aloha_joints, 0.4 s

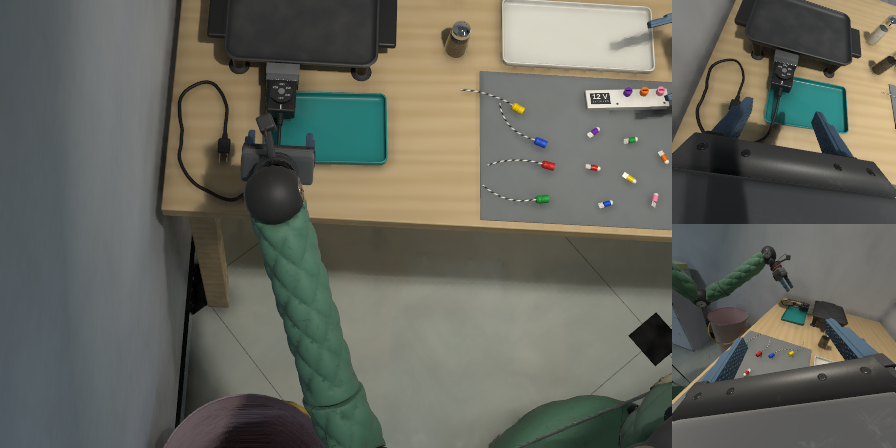R joints 37 93 -62 130 9 28 -142, 556 -326 221, 41 90 -13, 87 -33 37, 110. L joints 26 21 -8 108 47 -84 162, 845 231 131, 56 -48 -68, -65 -76 0, 83. Torso joints 680. Camera 253 683 1805, 24 -24 -94, -61 -79 5
[0.456, 0.374, -0.133, 1.877, 0.815, -1.466, 2.826, 0.75, 0.651, 1.625, -1.078, 2.271, 0.151, 0.482, -2.472, 1.00, 0.680]

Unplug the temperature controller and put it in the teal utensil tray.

[0.511, 0.318, -0.198, 1.740, 0.750, -1.423, 2.797, 0.75, 0.651, 1.626, -1.078, 2.273, 0.152, 0.481, -2.473, 1.00, 0.680]
